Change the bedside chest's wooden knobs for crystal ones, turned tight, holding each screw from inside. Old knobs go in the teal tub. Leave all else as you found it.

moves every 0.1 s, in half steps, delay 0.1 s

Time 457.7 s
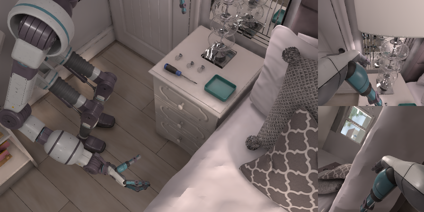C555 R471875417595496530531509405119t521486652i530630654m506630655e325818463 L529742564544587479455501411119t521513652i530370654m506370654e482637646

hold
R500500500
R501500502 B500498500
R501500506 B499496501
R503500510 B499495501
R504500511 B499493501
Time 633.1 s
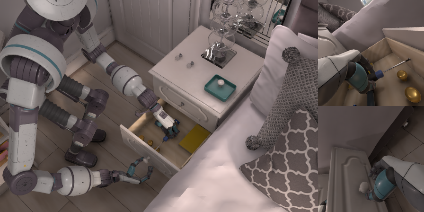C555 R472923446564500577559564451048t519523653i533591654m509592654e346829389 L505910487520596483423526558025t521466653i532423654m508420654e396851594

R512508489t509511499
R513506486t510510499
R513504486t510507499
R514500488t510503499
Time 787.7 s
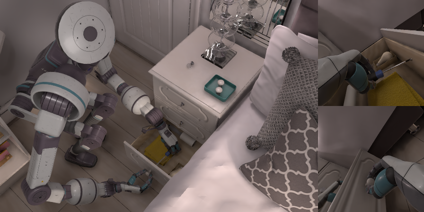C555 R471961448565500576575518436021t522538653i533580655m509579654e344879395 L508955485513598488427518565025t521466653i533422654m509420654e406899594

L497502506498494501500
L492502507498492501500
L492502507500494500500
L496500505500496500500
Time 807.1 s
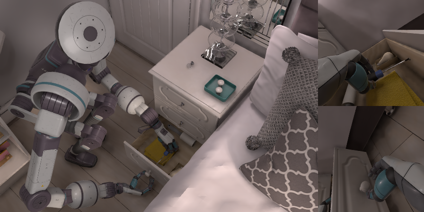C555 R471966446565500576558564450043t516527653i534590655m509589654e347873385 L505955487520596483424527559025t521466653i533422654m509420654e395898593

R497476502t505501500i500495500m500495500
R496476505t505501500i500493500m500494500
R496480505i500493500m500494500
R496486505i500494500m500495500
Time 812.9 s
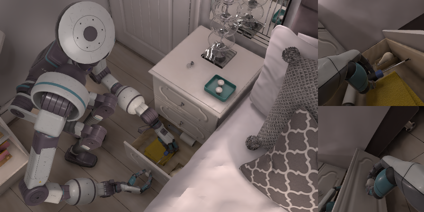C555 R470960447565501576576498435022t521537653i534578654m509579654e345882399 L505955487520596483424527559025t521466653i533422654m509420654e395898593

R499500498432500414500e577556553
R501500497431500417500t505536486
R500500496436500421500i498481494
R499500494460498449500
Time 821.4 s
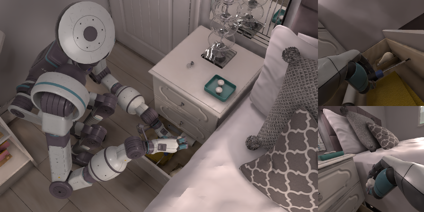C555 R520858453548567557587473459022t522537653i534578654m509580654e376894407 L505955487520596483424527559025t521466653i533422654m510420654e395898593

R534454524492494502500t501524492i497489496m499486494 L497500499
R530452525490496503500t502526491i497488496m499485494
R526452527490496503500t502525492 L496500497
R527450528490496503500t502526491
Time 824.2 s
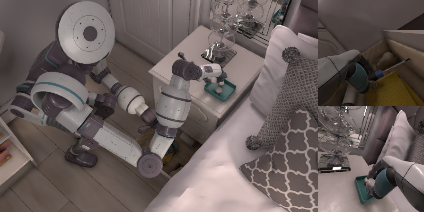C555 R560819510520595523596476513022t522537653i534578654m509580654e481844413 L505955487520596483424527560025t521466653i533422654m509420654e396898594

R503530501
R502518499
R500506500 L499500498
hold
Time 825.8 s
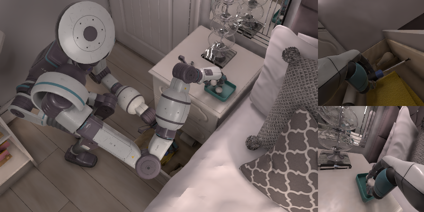C555 R560823511520595524596476514022t522537653i534578654m509580654e479847413 L505955487520596483424527560025t521466653i533422654m509420654e395898593

R500508500
R500508500
R500508500
R500506500
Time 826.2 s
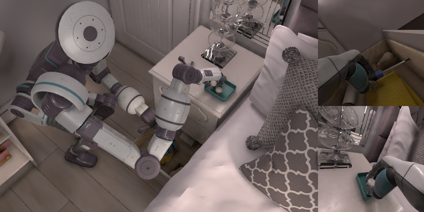C555 R560825511520595524596476514022t522537653i534578654m509580654e479848413 L505955487520596483424527560025t521466653i533422654m509420654e395898593

R500508500
R499508498
R499508498
hold
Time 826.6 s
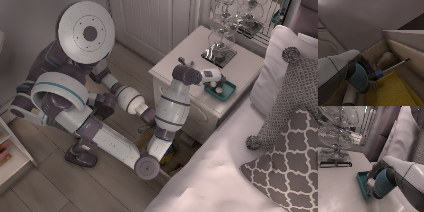C555 R560827511520595524596476514022t522537653i534578654m509580654e478849412 L505955487520596483424527560025t521466653i533422654m509420654e395898593

hold
R502500499
hold
R500500500
hold
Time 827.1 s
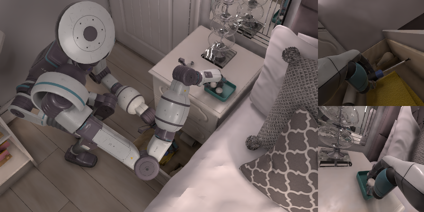C555 R560827510520595524596476514022t522537653i534578654m509580654e478849412 L505955487520596483424527560025t521466653i533422654m509420654e395898593

Rt500512497i499494499m500493498
Rt500499500i500499500m500499500
Ri500501500m500501500
hold
Rt500501500i500501500m500501500
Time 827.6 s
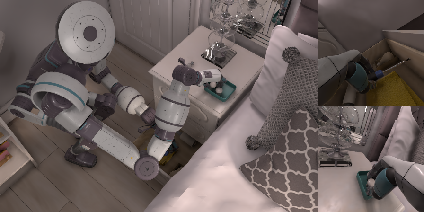C555 R560827511520595524596476514026t522534653i534579654m509582655e478849412 L505955487520596483424527560025t521466653i533422654m509420654e395898593

Rt500500499i500501500m500501500
R497482499t500496500i500505500m500505500
R491448496t500493500i499508500m500506499
R478436505502510503500t500495500e532452500
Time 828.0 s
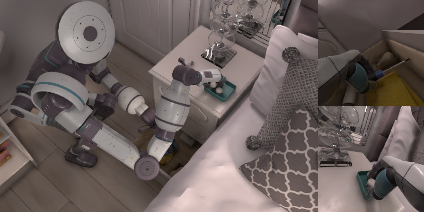C555 R560824510520595524596476513032t522532653i534583654m509585655e479847413 L505955487520596483424527560025t521466653i533422654m509420654e395898593

R461456529506524506500t500498500i500503500m500501500e538438502
R448484547507532508500e539436508
R446502555506534510500e540438519
R448508554506536510500e542440530
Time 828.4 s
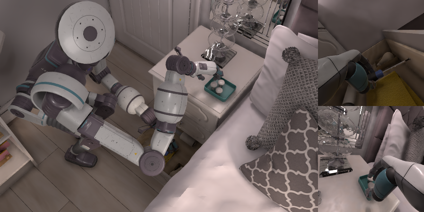C555 R551817517521595524598480495039t521529653i534587654m509588654e487834414 L505955487520596483424527560025t521466653i533422654m509420654e395898593

R449510553506536510500e541438537
R448512554506536510500e541438546 L499500498
R448512554506536510500e539440554
R449510553506534510500e541416548 L496500497
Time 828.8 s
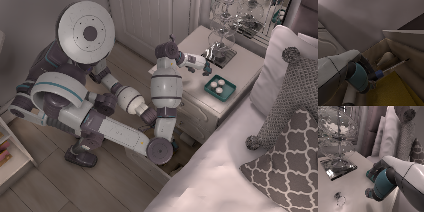C555 R540819528521595524594487468038t521529653i534587654m509588654e496822423 L505955487520596483424527560025t521466653i533422654m509420654e395898593

R453508551506532510500e543374533 L496500497
R456508545506530510500e538354531
R457508542506528510500e529366539
R461506537505526509500e519392547
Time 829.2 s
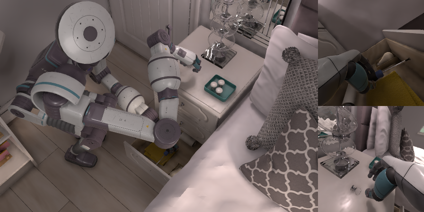C555 R531821539521595524584495446038t521529653i534587654m509588654e503795431 L505955487520596483424527560025t521466653i533422654m509420654e395898593

R471504530502520508500e512426542
R481502520501512506500e506456531
R491502509502506503500e502480512
hold
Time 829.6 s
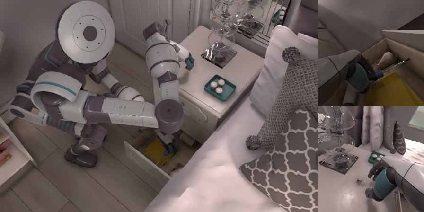C555 R525822544521595523576499435038t521529653i534587654m509588654e505784437 L505955487520596483424527560025t521466653i533422654m509420654e395898593

hold
R504500503i500501500
R520512512e500470504 L499500498
R537526521499500503500t500505500i499498500m500497500e500442512
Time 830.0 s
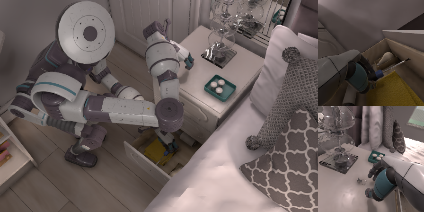C555 R526823545520595524576500435039t521529653i534588654m509588654e505782438 L505955487520596483424527560025t521466653i533422654m509420654e395898594

R532532521t500500501i500499500m500499500e499442514
R517534511t500500501e498458508 L496500497
R506522503t501509498i500496499m500495498e498478501
Rt500501500i500500501m500499500
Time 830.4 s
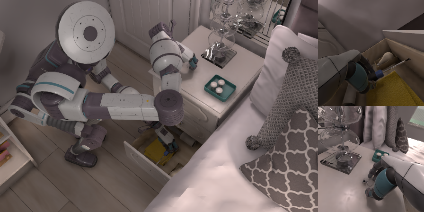C555 R531830548519595523576500435033t522532653i534586654m509585654e505773440 L505955487520596483424527560025t521466653i533422654m509420654e395898593

R500500500i500499501
hold
hold
L497500499
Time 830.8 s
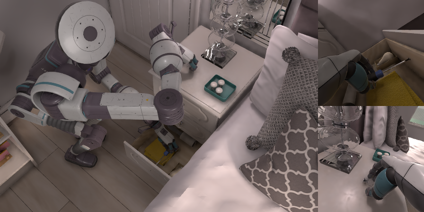C555 R531830548519595523576500435034t521531653i534585655m509585654e505773440 L505955487520596483424527560025t521466653i533422654m509420654e395898593

R502502499
R502504499
R502504499
R502504499
R502504499 L498500497
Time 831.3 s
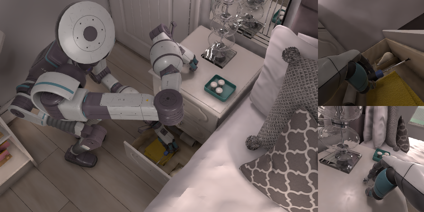C555 R532831548519595523576501435034t521531653i534585655m509585654e505773440 L505955487520596483424527560025t521466653i533422654m509420654e395898594

R502504499
R503504498
R500500500
Rm501502501
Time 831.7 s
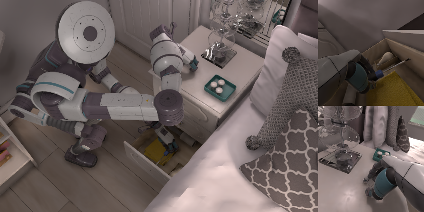C555 R532831548519595523576500435033t521531653i534585655m509584654e505774440 L505955487520596483424527560025t521466653i533422654m509420654e395898593

hold
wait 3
Rt500503500i500496500m500498500
Rt500506500i500493500m500495500
hold
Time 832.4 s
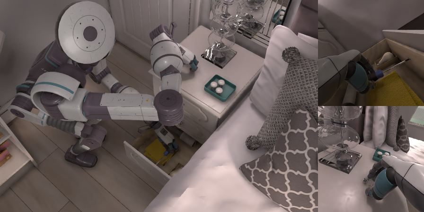C555 R532831548519595523576500435028t522534653i534581655m509583654e505774440 L505955487520596483424527560025t521466653i533422654m509420654e395898593

Rt500505500i500493500m500495500
Rt500505500i500493500m500495500
Rt500505500i500493500m500495500
Rt500505498i499497498m499498499
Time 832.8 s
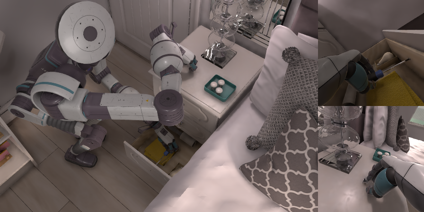C555 R532831548519595523576500435019t522538654i534575656m510579655e505774440 L505955487520596483424527560025t521466653i533422654m509420654e395898593

Rt501512496i499495497m499496498
Rt502519493i498492496m499493496
Ri498491497
Rm500492497
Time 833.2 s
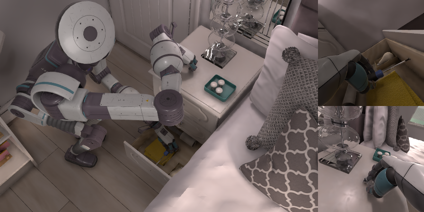C555 R532831548519595523576500435016t522540653i534574654m509578654e505774440 L505955487520596483424527560025t521466653i533422654m509420654e395898593

Rt501517495
R500500500
R500502500
hold
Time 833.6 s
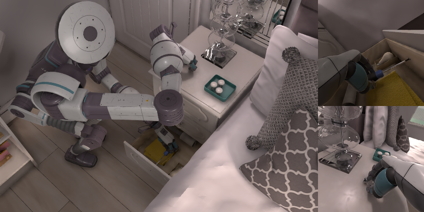C555 R532831548519595523576500435016t521540653i534574654m509578654e505774440 L505955487520596483424527560025t521466653i533422654m509420654e395898593

hold
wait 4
R498468497e494448497
R497436490e488420491
R490426462501500497500e483432457
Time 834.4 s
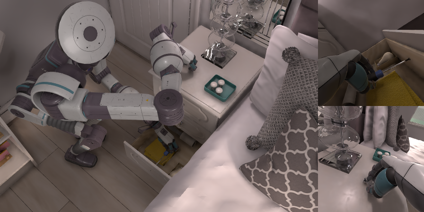C555 R532827547520595523576500435016t521540653i534574654m509578654e504765439 L505956487520596483424527560025t521466653i533422654m509420654e395898593

R485446428503500498500t501514496i499492498m499493497e480466422
R482470405503500498500t501513497i499493498m500494498e476488399
R479488397503500498500t501515496i499492498m500493498e471502390
R478496395503500498500t501517495m500492497e464502385
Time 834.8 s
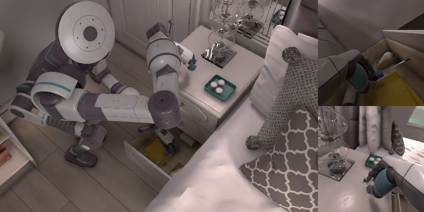C555 R528817529522594526576500435016t521540653i534574655m509578654e498761419 L505955487520596483424527560025t521466653i533422654m509420654e395898593

R478498394503500498500i498491497e458506386 L497500499
R480496394503500496500e451508388
R483496395503500496500t502517495e443506390
R487500398503500498500e436512389
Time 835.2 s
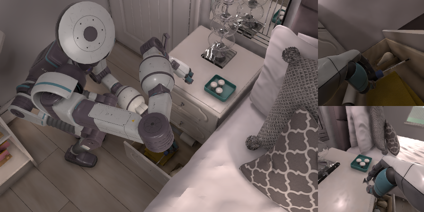C555 R524816507525593529576500436016t521540653i534574655m509578654e488762395 L505955487520596482424527560025t521466653i533422654m509420654e395898594

R491506402503500498500e432516394
R495522409503500496500e434524411 L499502498
R498540419e440534421
R504562436498500497500e456544442
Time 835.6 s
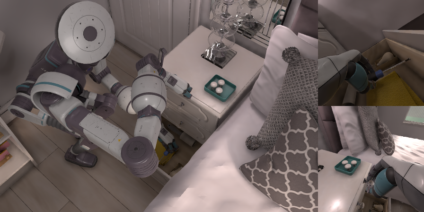C555 R522819489526591531577499436016t521540653i534574655m509578654e474768375 L505955487520596482424527560025t521466653i533422654m509420654e396898594

R507576450e468550458
R509584458498502497500
R510588460498502497500
R507590459498500497500
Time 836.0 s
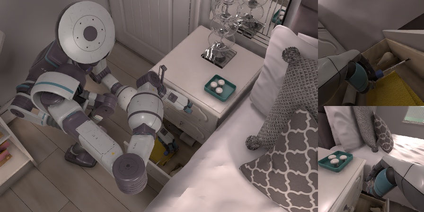C555 R524836479528591529576497436016t521540653i534574655m509578654e467780367 L505955487520596482424527560025t521466653i533422654m509420654e396898594

R503588455497500495500 L496500497
R494588453e460556469
R491590450498502497500e457550467
R484590447495500496500e452546467 L499500498
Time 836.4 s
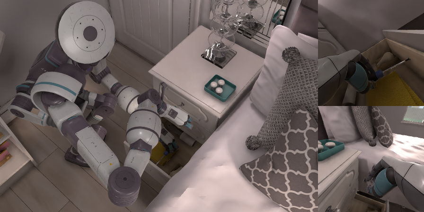C555 R524855469530591528576494436016t521540653i534574655m509578654e459792360 L505955487520596483424527560025t521466653i533422654m509420654e395898594

R478588444e444546465
R470588441498500497500e438542463
R465586442498502497500e437540464
R464570451498502497500e445530471
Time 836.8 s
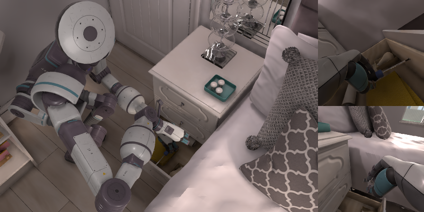C555 R518876455533591525576490436016t521540653i534574655m509578654e446801353 L505955487520596483424527560025t521466653i533422654m509420654e396898594

R468554463e453524478
R472546470499500498500e460520481
R472544470e461518483
R465544469499500498500e459516484
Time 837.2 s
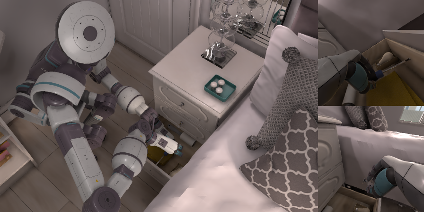C555 R512886449534591524576488436016t521540653i534574655m509578654e437806349 L505955487520596483424527560025t521466653i533422654m509420654e395898594

R461542471498500497500e456518483
R458544470e455518484
R459546472499500498500e458516487
R454546475499500498500e459516488
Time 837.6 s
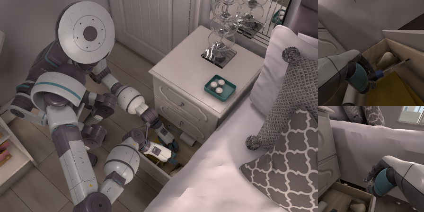C555 R504895442536591523576487436016t521540653i534574655m509578654e428809346 L505955487520596483424527560025t521466653i533422654m509420654e396898594

R449544478e460518490
R447544479499500498500e454524491
R446546482499500498500e452528492
R448546485499500498500e452532497
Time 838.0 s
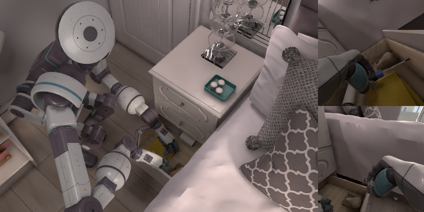C555 R491906437537590522575485436016t521540653i534574655m509578654e418814344 L505955487520596483424527560025t521466653i533422654m509420654e396898594

R453548489496498497500e451538498
R453548489496498497500
R454548491496500497500
R460548497495498496500
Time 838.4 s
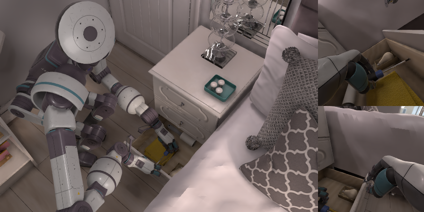C555 R482915435538590521576482437016t521540653i534574655m509578654e410821344 L505955487520596483424527560025t521466653i533422654m509420654e396898594

R464552502495496496500e475542512
R468552504495496496500
R468554504493498495500 L496500497
R468572513489494492500e513556527
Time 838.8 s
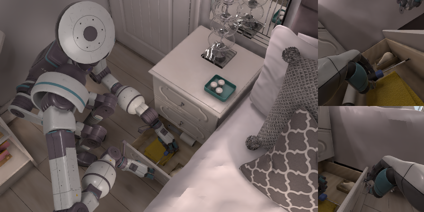C555 R474927436541590517577476440016t521540653i534574655m509578654e407830346 L505955487520596483424527560025t521466653i533422654m509420654e395898594

R467592523485492490500e524574539
R471602530483490489500e528586551 L499500498
R475598532483490489500e511588553
R486584533485492490500e496580550
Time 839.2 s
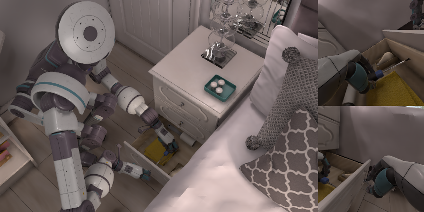C555 R468948441547588510578464449016t521540653i534574655m509578654e411847356 L505955487520596483424527560025t521466653i533422654m509420654e395898594

R497566531489494492500 L496500497
R508544527
R515526524
R510510513498500501500 L499500498
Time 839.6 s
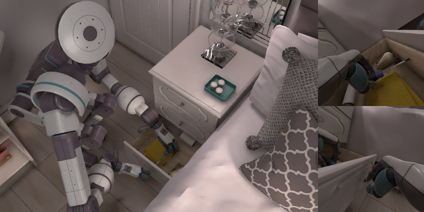C555 R469958446550586507578458453016t521540653i534574655m509578654e412857364 L505955487520596483424527560025t521466653i533422654m509420654e395898593

hold
hold
hold
hold
R502500503502502499500
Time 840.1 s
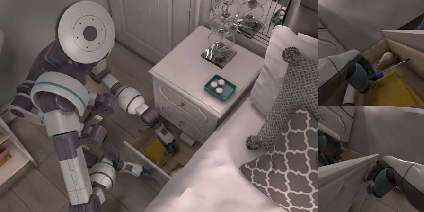C555 R470958447550587506578458454016t521540653i534574655m509578654e412858364 L505955487520596483424527560025t521466653i533422654m509420654e395898594

R503498505502504499500
R500500500500500500500
R500498500500500500500 L496500497
hold
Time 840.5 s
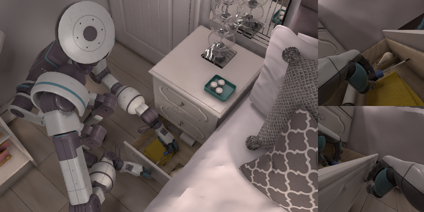C555 R470958448550586506578458453016t521540653i534574655m509578654e412858365 L505955487520596483424527560025t521466653i533422654m509420654e395898593

hold
R500502500
Li498516495
hold
R498500501500502500500
R497500504
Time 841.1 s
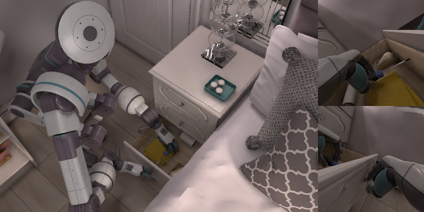C555 R470958448550586505577458452016t522539653i534574655m509577654e412858365 L505955487520596483424527560025t521466653i533422655m509420654e395898593

R496500505t500516495i499492497
R500500500t501517495i499491497 L499500498
Rm499491497
Ri498491497
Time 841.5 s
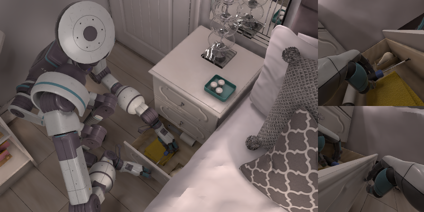C555 R470958448550586505577458451016t522540653i534574655m509578654e412859365 L505955487520596483424527560025t521466653i533422655m509420654e396898594

hold
hold
hold
R503498498511500512500t500513496i499493498m500494497
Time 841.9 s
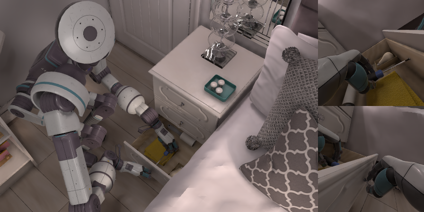C555 R470958448549587506577459451016t522540653i534574655m508578654e412859365 L505955487520596483424527560025t521466653i533422655m509420654e396898594

R506498494523500524500t499511496i499494498
R506496494525498529500t500512496i499493498
R506498494526498531500t500515496i498493498m500493498e506448465
R506498494526500531500t500517495i498492497m500492497e509448467
